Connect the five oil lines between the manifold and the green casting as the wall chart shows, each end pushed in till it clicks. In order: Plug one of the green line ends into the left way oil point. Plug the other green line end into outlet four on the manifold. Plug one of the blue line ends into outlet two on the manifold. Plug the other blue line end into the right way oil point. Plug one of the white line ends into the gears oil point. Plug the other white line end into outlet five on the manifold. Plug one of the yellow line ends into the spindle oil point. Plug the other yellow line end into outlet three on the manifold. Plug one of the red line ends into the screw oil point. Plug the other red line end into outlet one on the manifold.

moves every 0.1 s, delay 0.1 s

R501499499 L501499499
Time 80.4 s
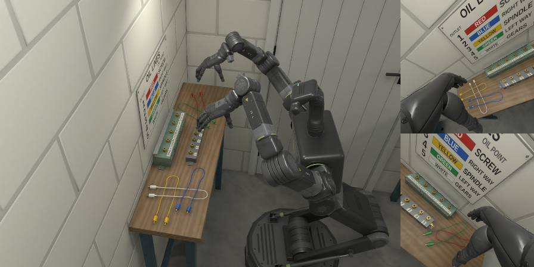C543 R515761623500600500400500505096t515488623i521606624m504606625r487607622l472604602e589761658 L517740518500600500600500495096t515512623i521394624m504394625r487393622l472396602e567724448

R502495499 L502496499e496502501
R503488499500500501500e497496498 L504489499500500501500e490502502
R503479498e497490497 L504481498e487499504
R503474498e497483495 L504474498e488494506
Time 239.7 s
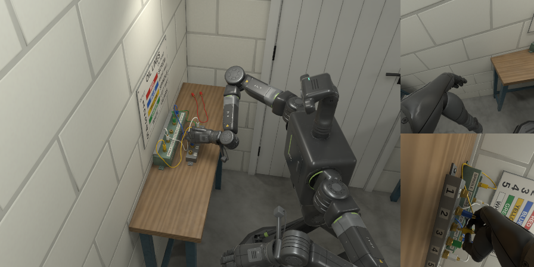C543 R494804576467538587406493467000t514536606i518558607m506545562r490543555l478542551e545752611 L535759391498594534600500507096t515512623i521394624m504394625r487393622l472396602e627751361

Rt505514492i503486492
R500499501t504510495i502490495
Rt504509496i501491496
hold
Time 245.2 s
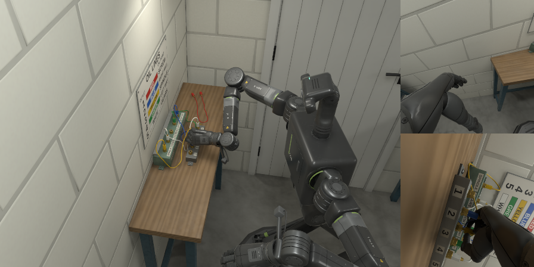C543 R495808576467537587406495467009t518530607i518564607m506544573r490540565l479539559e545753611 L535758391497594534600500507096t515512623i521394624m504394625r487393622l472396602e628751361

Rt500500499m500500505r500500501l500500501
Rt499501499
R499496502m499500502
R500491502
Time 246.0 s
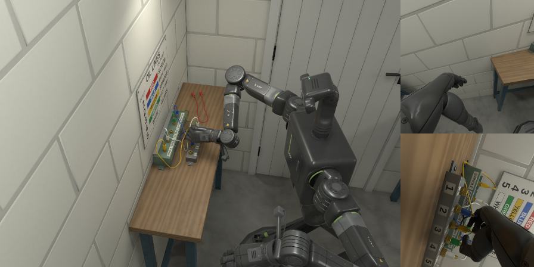C543 R495802576467536587406495467009t517530607i517565608m506543577r490540566l479539560e546751612 L535758391498594534600500507096t515512623i521394624m504394625r487393622l472396602e628751361

Rm500500498
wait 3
Rt500505500i500495500
R500499501
Ri501495500
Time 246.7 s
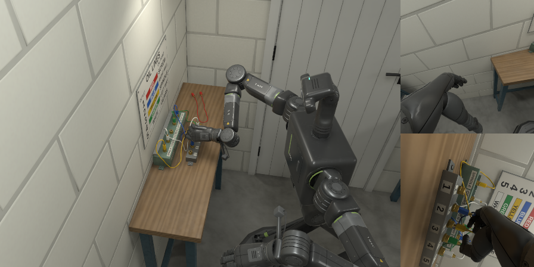C543 R495802576467536587406495467003t517533607i518561608m506543574r490540566l479539560e546751612 L535758391497594534600500507096t515512623i521394624m504394625r487393622l472396602e628751361

Ri501495500
Rt500501500i501495500
Rt500502500i500495500
Rt500502500i500495500
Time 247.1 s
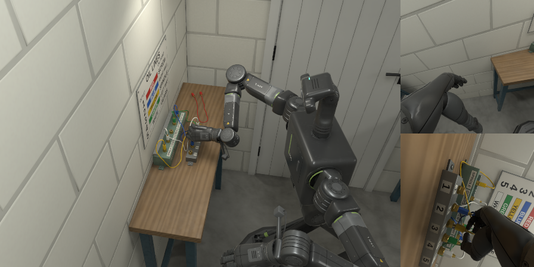C543 R495802576467536587406495467000t517535607i519556608m506543574r490540566l479539560e546751612 L535758391497594534600500507096t515512623i521394624m504394625r487393622l472396602e628751361

Rt500503500i500500499
Rt500499499i500498499
Rt501504497i501494497m500501499r500500499l500500499
Rt501508495i502489495m500500497r500500497l501500497
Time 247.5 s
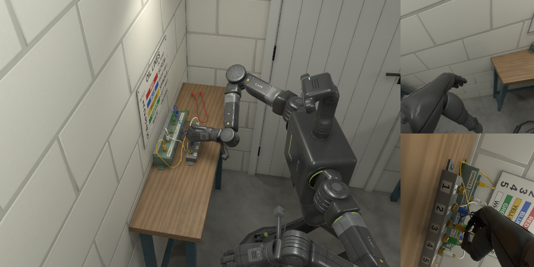C543 R495802576467536587406495467000t517536606i519554608m506543574r490540566l479539560e546751612 L535758391497594534600500507096t515512623i521394624m504394625r487393622l472396602e628751361

Rt502512494i503488493m500500497
R500501500m500500497r500500497l501501497
R500504500m500500497r500500497l501501497e497499497
R500507500i502489493m500500497r500500497
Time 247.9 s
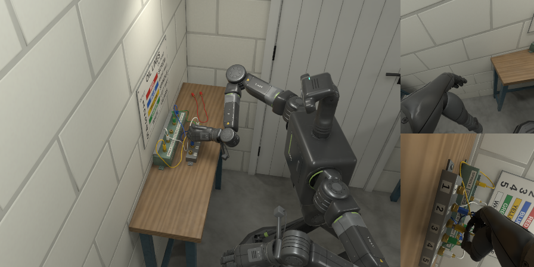C543 R495802576467536587406495467000t517537606i519552608m506543569r490540562l479540555e546750612 L535758391497594534600500507096t515512623i521394624m504394625r487393622l472396602e628751361

R501510501m500500497r500500497l500500498
R501514502m500500497r500500497l500500498
R501517503
R501517503t502511494m500500497r500501498l500501498
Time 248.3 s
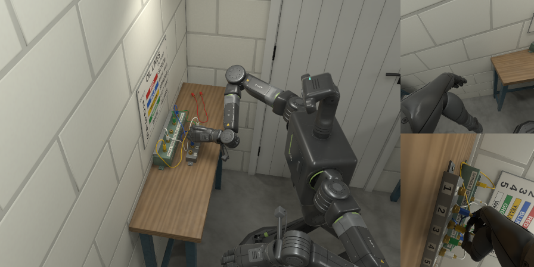C543 R495804576467536587406493467000t517538606i520553608m506543566r491540559l479540553e545752611 L535759391497594534600500507096t515512623i521394624m504394625r487393622l472396602e628751361

R501516503
hold
R501517503i502488493m500501499r499501499l500501499
R502518503
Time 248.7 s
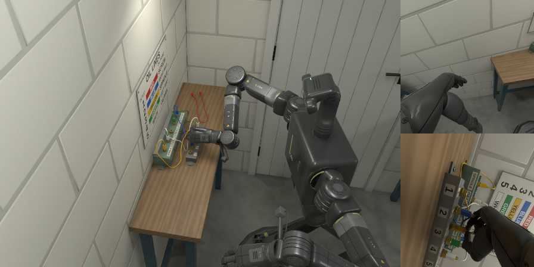C543 R494804576466536587406492467000t516538605i520553608m506543564r491541557l479541552e545752611 L536758391497594534600500507096t515512623i521394624m504394625r487393622l472396602e627751361

R503518503
Rm500501499r500501499
R503519504
R503515504
R502508503
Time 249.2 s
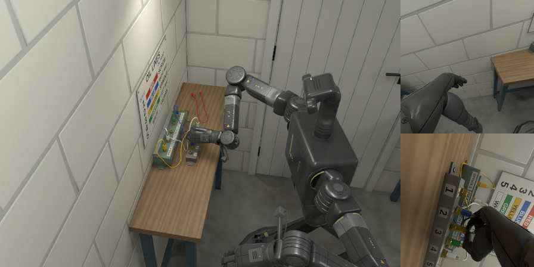C543 R495804576466537587406492467000t516539605i519554608m506545562r490542556l478541551e546752611 L536759391497594534600500507096t515512623i521394624m504394625r487393622l472396602e627751361

R502504502
R501501502
R501500502
hold
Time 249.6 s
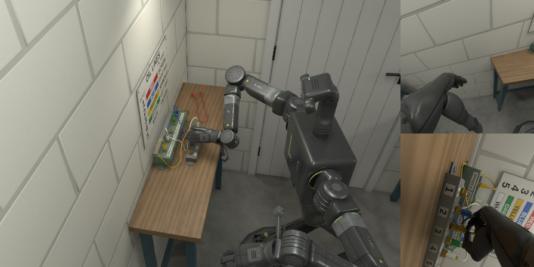C543 R494804576467537587406495467000t516538605i519553608m506545562r490542556l478541551e546752612 L535758391498594534600500507096t515512623i521394624m504394625r487393622l472396602e628751361

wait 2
Rt502509495i502490494m500500501l500500501
Rt502502498i501499497m500498504r500499504l501499503
Rt501493501i499509500m500497507r500498508l501498507
Rt501490501i498512500m500501508l500499504
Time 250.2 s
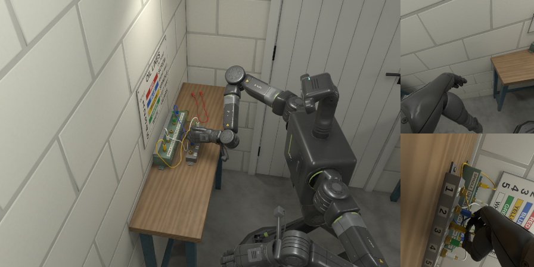C543 R495804576467537587406495467000t517538605i519555607m506544565r490542558l479541553e546752612 L535758391497594534600500507096t515512623i521394624m504394625r487393622l472396602e628751361

Rt500490502i498512501m500501508l500499502
Rt500495500i498508500r500500502l500500502
Ri499503500r500500502
Ri500499500r500500502
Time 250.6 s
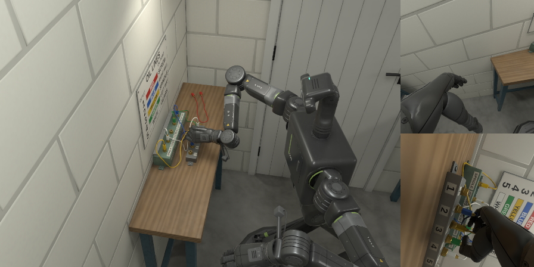C543 R495804576467537587406495467013t517528606i517568608m506544574r490540565l479540558e546752612 L535758391497594534600500507096t515512623i521394624m504394625r487393622l472396602e628751361

R502496494l500500502e494497493
R507490482i500498500e487496487
R509476474499500501500e485492484
R508458473499499502500e488483485
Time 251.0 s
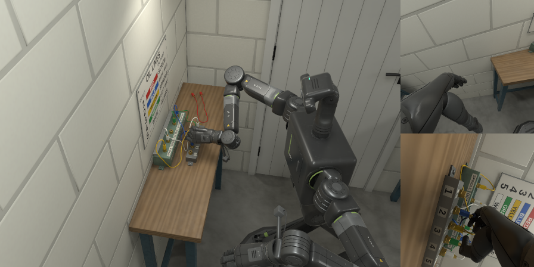C543 R497799570467537587406494466012t517528606i517566608m506544574r490540566l478540560e542750607 L535758391498594534600500507096t515512623i521394624m504394625r487393622l472396602e628751361

R503444479496496506500e498467494
R495439488490491514500e515465510
R488437496485487521500e530477526
R485436501483485524500e540490536
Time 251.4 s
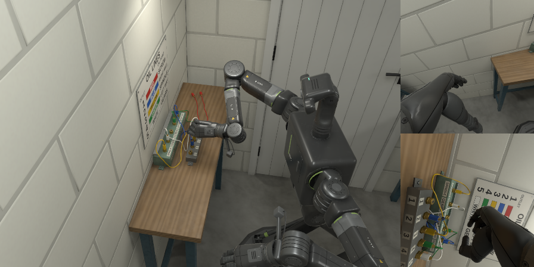C543 R495775562450540577413473458012t517528606i517566608m506544574r490540566l478540560e547738611 L535759391498594535600500507096t515512623i521394624m504394625r487393622l472396602e627751361

R482435503483484525500e543497535
R481437503483484526500e541503531
R480437502483484526500e536507525
R480439502483484526500e529509519
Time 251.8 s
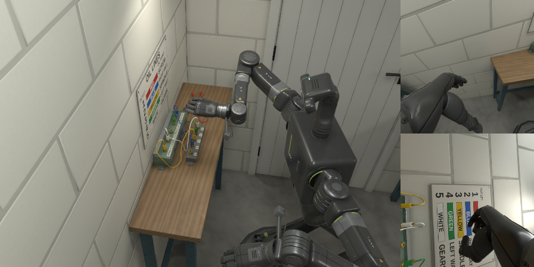C543 R488751562424534556437438453012t517528606i517566608m506544574r490540566l478540560e563738623 L535758391497594534600500507096t515512623i521394624m504394625r487393622l472396602e628751361

R480440503482483526500e522508512
R479441503483483526500
R481448503485485523500
R484459502488488518500
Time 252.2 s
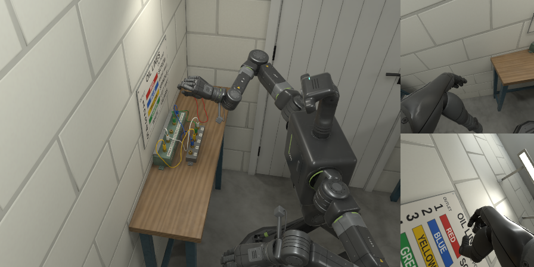C543 R479724562405513529476411461012t517528606i517566608m506544574r490540566l478540560e569741627 L535758391497594534600500507096t515512623i521394624m504394625r487393622l472396602e628751361

R489474501492492511500
R494488500496497506500
hold
R499501500500500500500
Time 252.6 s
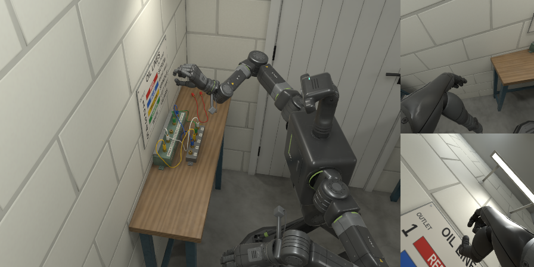C543 R475714562402501520493405469012t517528606i517566608m506544574r490540566l478540560e568741626 L535758391497594534600500507096t515512623i521394624m504394625r487393622l472396602e628751361

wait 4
R499500501
hold
hold
hold
Re499504500
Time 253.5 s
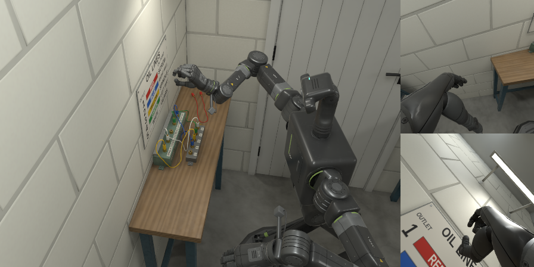C543 R475715562402502520492405469012t517528606i517566608m506544574r490540566l478540560e568741626 L535758391497594534600500507096t515512623i521394624m504394625r487393622l472396602e628751361

Re497513501
Re497518500 Le500499500
Re497517499
Re496518498
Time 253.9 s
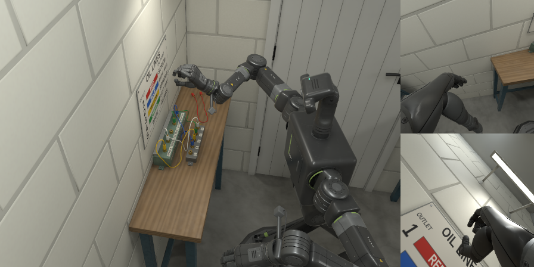C543 R475715562402502520492405469012t517528606i517566608m506544574r490540566l478540560e567747626 L535758391497594534600500507096t515512623i521394624m504394625r487393622l472396602e628751361

Re496518498
Re496519498
Re496520498
Re495520496
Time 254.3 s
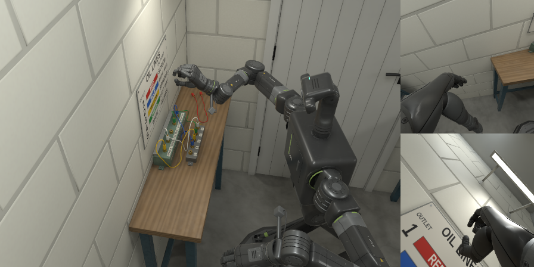C543 R475715562402502520492405469012t517528606i517566608m506544574r490540566l478540560e565755626 L535759391498594534600500507096t515512623i521394624m504394625r487393622l472396602e628751361

Re495521495
Re494523493
Re494524493
Re494526492
